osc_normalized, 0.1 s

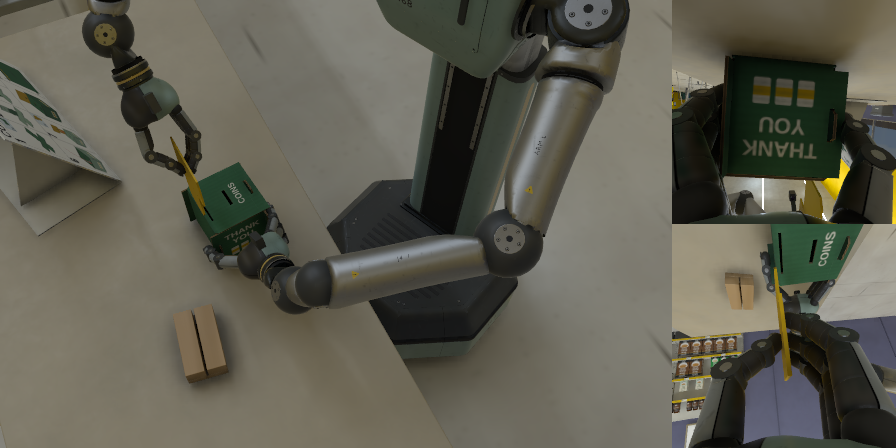R 568 -164 243, 10 65 -76, -97 25 8, 0, tips 0 -9 145, 23 7 146, 0 6 146, -23 5 147. L 537 -89 58, -23 -84 -49, 97 -26 -1, 109, tips 0 64 145, 23 -58 146, 0 -63 147, -23 -67 148. Camera 937 495 1198, -40 -35 -85, -66 75 0

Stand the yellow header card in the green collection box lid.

[-0.043, -0.037, -0.041, 0.068, -0.023, 0.024, 0.99, 0.000, 0.000, 0.000, 0.000, 0.000, 0.000, 0.000, 0.000, 0.000, 0.000, 0.000, 0.000, 0.000, 0.000, 0.000, 0.000, 0.000, 0.000, -0.49, 0.000, 0.000, 0.000, 0.000, 0.000, 0.000, 0.000, 0.000, 0.000, 0.000, 0.000, 0.000]
